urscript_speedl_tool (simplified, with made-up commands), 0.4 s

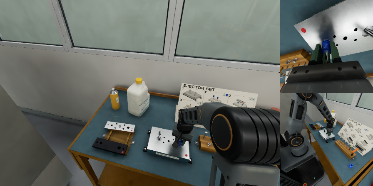R 220 610 389, 0 100 0, -91 0 42, 25. Base. Camera 687, 0 59 81, 100 0 0

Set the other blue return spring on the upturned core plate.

speedl(in_tool([-0.001, -0.002, 0.000, 0.00, 0.00, 0.00]), a=5)
rq_move(151)
set_base([0.000, 0.000, 0.000])
